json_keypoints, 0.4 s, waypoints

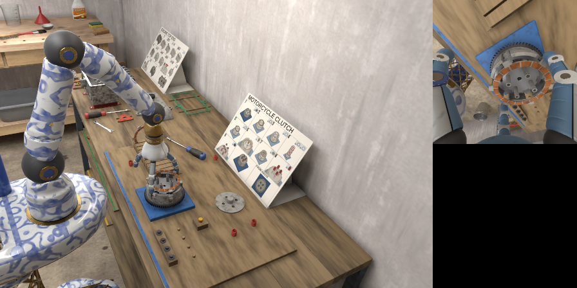R 399 -25 112, 0 -1 -100, 40 -92 1, 142, tips 0 -94 139, 69 38 147, -70 38 146. Base. Camera -36 -923 919, 51 66 -56, 82 -57 7
{"arm": {"points": [398.6, -24.7, 231.8, 366.9, 49.0, 111.3, 431.2, -99.7, 112.4], "thumb": [0.0, -93.8, 139.4], "index": [69.4, 37.6, 146.6], "middle": [-69.6, 37.9, 146.4]}, "base": [0.0, 0.0, 0.000]}

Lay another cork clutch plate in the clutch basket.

{"arm": {"points": [397.7, -17.2, 220.5, 368.1, 46.6, 95.4, 431.7, -97.0, 106.2], "thumb": [0.0, -94.3, 139.2], "index": [60.8, 35.8, 149.2], "middle": [-61.0, 36.1, 149.0]}, "base": [-0.1, 0.0, 0.000]}
